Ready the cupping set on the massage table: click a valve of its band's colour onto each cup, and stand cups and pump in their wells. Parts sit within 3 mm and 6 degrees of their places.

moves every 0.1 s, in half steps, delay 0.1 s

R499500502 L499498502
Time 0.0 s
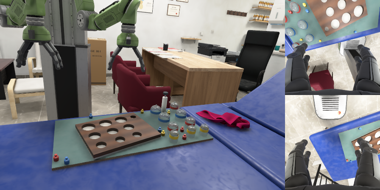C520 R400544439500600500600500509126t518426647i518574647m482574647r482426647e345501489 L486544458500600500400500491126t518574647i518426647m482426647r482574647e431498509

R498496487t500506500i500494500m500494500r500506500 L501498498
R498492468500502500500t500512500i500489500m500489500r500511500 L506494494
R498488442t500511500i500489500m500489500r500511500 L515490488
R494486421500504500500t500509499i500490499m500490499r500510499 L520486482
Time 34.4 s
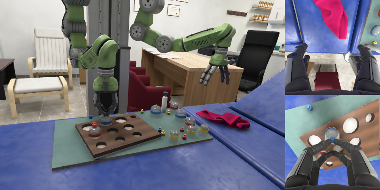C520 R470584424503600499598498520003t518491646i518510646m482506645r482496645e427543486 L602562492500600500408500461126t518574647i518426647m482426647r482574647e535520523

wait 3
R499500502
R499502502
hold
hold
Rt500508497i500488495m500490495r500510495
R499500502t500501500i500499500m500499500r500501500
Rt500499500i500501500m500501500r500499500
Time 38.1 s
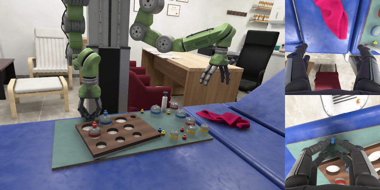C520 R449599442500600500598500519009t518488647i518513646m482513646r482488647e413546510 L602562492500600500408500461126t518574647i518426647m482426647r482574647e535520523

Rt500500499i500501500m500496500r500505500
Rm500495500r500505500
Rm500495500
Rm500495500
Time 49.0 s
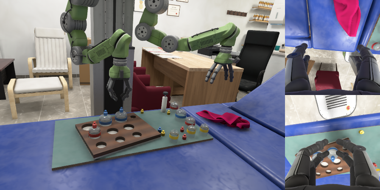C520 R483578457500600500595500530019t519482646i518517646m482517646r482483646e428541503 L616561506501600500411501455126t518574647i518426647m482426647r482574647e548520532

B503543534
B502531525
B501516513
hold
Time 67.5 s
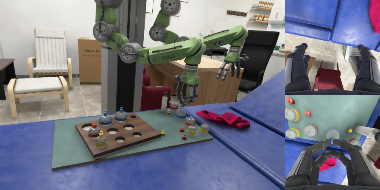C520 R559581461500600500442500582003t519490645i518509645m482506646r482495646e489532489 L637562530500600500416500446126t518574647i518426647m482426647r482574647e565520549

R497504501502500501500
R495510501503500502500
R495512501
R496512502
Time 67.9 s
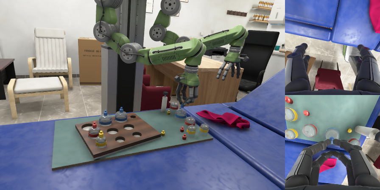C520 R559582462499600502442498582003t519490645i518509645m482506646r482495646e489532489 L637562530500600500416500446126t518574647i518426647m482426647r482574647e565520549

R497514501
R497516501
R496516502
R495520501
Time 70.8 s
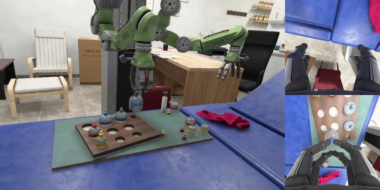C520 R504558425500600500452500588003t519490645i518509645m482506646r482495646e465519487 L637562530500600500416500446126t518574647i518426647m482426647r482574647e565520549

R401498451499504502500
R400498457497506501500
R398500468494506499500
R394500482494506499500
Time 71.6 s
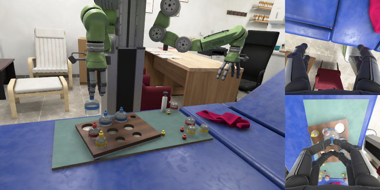C520 R463560414503600495459505591003t519490645i518509645m482506646r482495646e457523489 L637562530500600500416500446126t518574647i518426647m482426647r482574647e565521549

R475578536494502499500
R487568520494502499500
R494550510494500499500
R497526505496500500500
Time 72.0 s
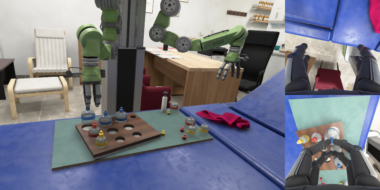C520 R457576421504599490461511591003t519490645i518509645m482506646r482495646e457532501 L637562530500600500416500446126t518574647i518426647m482426647r482574647e565520549

hold
hold
R499500502
R499500502
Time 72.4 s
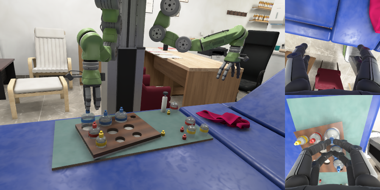C520 R457578421504599489461512591003t519490645i518509645m482506646r482495646e457534503 L637562530500600500416500446126t518574647i518426647m482426647r482574647e565520549

R498500503
R497500505
R497504505
R496508502
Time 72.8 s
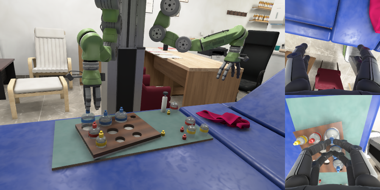C520 R457579422504599489461512591003t519490645i518509645m482506646r482495646e457534504 L637562530500600500416500446126t518574647i518426647m482426647r482574647e565520549

R496510502
R497508505
R498508508
R498508503502500501500
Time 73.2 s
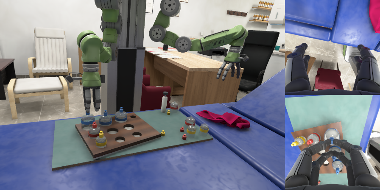C520 R456581423504599489461512591003t519490645i518509645m482506646r482495646e457535504 L637562530500600500416500446126t518574647i518426647m482426647r482574647e565520549

R498508499503500502500
R501506494508500502500
R502506492511500505500
R502506489511500505500
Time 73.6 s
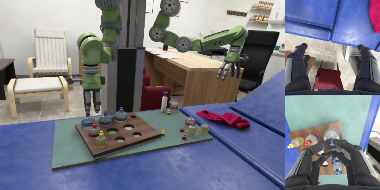C520 R456582422503600493461508592003t519490645i518509645m482506646r482495646e457535503 L637562530500600500416500446126t518574647i518426647m482426647r482574647e565520549

R502506492511500505500
R502506492510500504500
R501504494506500501500
hold
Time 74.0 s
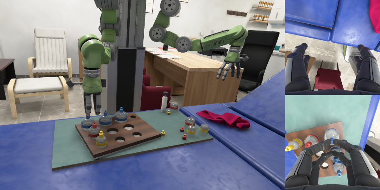C520 R457584420500600501460499592003t519490645i518509645m482506646r482495646e457534496 L637562530500600500416500446126t518574647i518426647m482426647r482574647e565520549

hold
hold
Rt500510496i500481491
R499500502
hold
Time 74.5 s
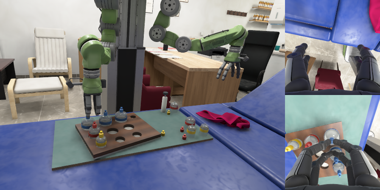C520 R457584420500600501460499592003t519490645i518509645m482506646r482495646e457533495 L637562530500600500416500446126t518574647i518426647m482426647r482574647e565520549

hold
R499500502t500508497i500487494m500487494r500513494
Rt500502499i500496498m500496498r500504498
R499498502t500499500i500501500m500501500r500499500
Rt500499500i500501500m500501500r500499500
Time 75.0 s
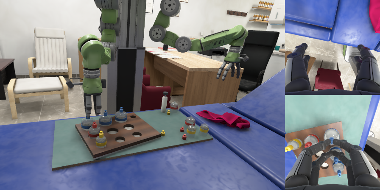C520 R457584420500600501460499592005t519489646i518509646m482507646r482494646e457533496 L637562530500600500416500446126t518574647i518426647m482426647r482574647e565520549

Rt500498500i500502500m500502500r500498500
Rt500498500i500502500m500502500r500498500
R499496502t500494500i500505500m500507500r500493500
R499492502i500505500m500508500r500491500
R505480499t500497500m500507500r500492500
R518470497t500500501i500503500
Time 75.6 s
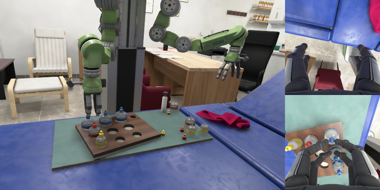C520 R457583420500600501460499592016t519482646i518514646m482513646r482488646e457533496 L637562530500600500416500446126t518574647i518426647m482426647r482574647e565520549

R546470490
R575478485
R597484480498500499500i500501501m500501500r500499500
R608492481
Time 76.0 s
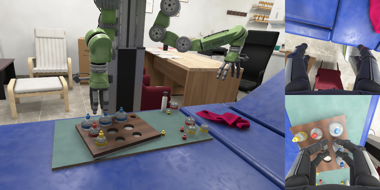C520 R466578418500600501460499592019t519482647i518517646m482517646r482483646e458531492 L637562530500600500416500446126t518574647i518426647m482426647r482574647e565520549

R612496486498500499500
R613498492
R614498497
R613502503
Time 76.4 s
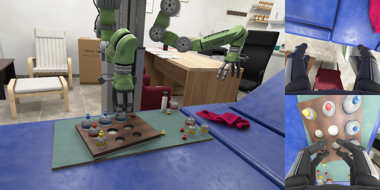C520 R489577415499600500460499592019t519482647i518518647m482517646r482483646e463532485 L637562530500600500416500446126t518574647i518426647m482426647r482574647e565520549

R611508510
R610514516
R608526519
R601536522
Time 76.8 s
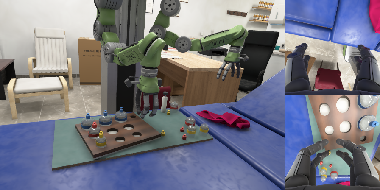C520 R513579417499600500460499592019t519482647i518518647m482518646r482483646e472532479 L637562530500600500416500446126t518574647i518426647m482426647r482574647e565520549

R589548524
R572554521
R544552513
R520544505
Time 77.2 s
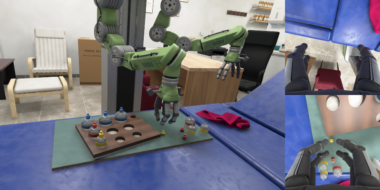C520 R532588421499600500460499592019t519482647i518518647m482518646r482483646e480535477 L637562530500600500416500446126t518574647i518426647m482426647r482574647e565520549

R506526501
R499510502
hold
hold
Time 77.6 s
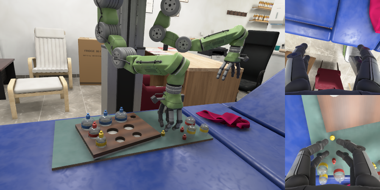C520 R535594422499600500460500592019t519482647i518518647m482518646r482483646e481536477 L637562530500600500416500446126t518574647i518426647m482426647r482574647e565520549

hold
hold
R497498498
hold
hold
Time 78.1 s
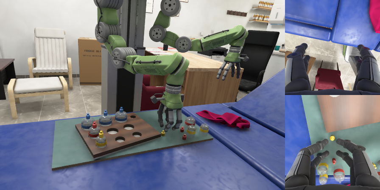C520 R534594421500600500460500592019t519482647i518518647m482518646r482483646e481536477 L637562530500600500416500446126t518574647i518426647m482426647r482574647e565520549

hold
R497512501
R497524501t500503500i500497500m500498500r500502500
R497524501t500506500i500495500m500496500r500505500
R499516502i500494500m500496500
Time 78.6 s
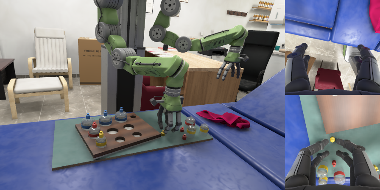C520 R534597421500600500460500592017t519484647i518517647m482517646r482483646e481537477 L637562530500600500416500446126t518574647i518426647m482426647r482574647e565520549

Rt500506500i500494500m500496500r500505500
R497502501t500506500i500494500m500496500r500505500
Rt500503500i500497500m500496500r500505500
Rt500500499i500499499m500496500r500505500
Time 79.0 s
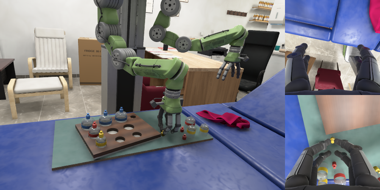C520 R534598421500600500460500592006t519490648i518512648m482512646r482489647e481537477 L637562530500600500416500446126t518574647i518426647m482426647r482574647e565520549

Rm500496500r500505500
Rm500495500r500505500
Rm500495500
Rt500503499i500496498m500497498r500503498
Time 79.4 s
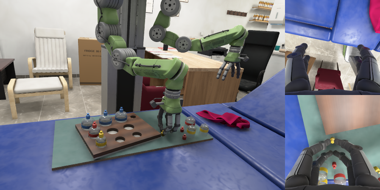C520 R534599421500600500460500592007t519489647i518512647m482508647r482494647e481537477 L637562530500600500416500446126t518574647i518426647m482426647r482574647e565520549

Rt500506498i500490497m500492496r500509496
R499496502t500507497i500490496r500509495
R502480501t500507497i500489496m500491496r500510495
R509460501500502500500t500508496i500489495m500490495r500511494
R525438501500508500500t500509496i500487494m500488494r500512494
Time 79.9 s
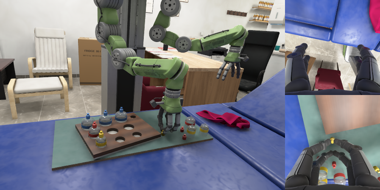C520 R535597421500600500460500592004t519490646i518510646m482507646r482495646e481537477 L637562530500600500416500446126t518574647i518426647m482426647r482574647e565520549

R546428502500516500500t500510496i500486494m500487494r500513494
R572432502500522500500i500485493m500486493r500514493
R589446503500526500500t500511495i500484492m500485492r500515492
R598466504501528498500t500512495i500482492m500484492r500517492
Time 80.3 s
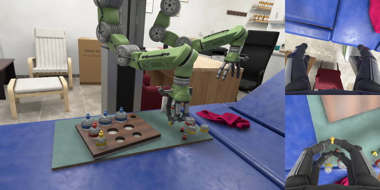C520 R544584422500600500470500595004t519491646i518510646m482507646r482496646e488532473 L637562530500600500416500446126t518574647i518426647m482426647r482574647e565520549

R591486504501528498500t500513494i500481491m500483491r500518490
R566502503499522497500
R538512502498514499500
R515512502
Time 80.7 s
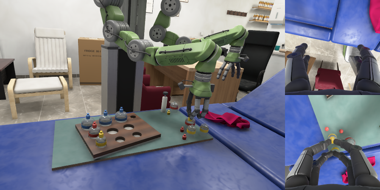C520 R562581422499600500488500599003t519491646i518510646m482506645r482496646e501525468 L637562530500600500416500446126t518574647i518426647m482426647r482574647e565520549

hold
hold
hold
R498504499503500499500
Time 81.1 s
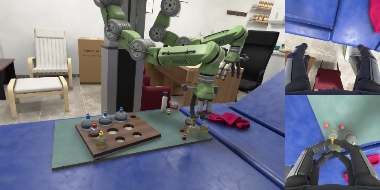C520 R564582422500600500490500600003t519491646i518510646m482506645r482496646e503524468 L637562530500600500416500446126t518574647i518426647m482426647r482574647e565520549

R498510499
R498512499503500499500
R497512501
R497514501
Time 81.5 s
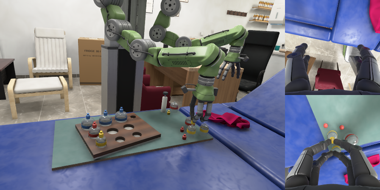C520 R565584422500600502490498600003t519491646i518510646m482506645r482496646e503524467 L637562530500600500416500446126t518574647i518426647m482426647r482574647e565520549

R495518501
R495520501
R493526503
R492532502
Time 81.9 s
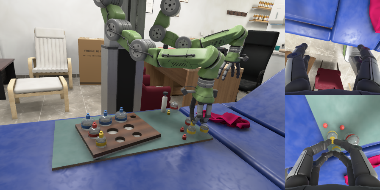C520 R565586422500600501491499600003t519491646i518510646m482506645r482496646e503525467 L637562530500600500416500446126t518574647i518426647m482426647r482574647e565520549

R492534502
R492528502
hold
hold
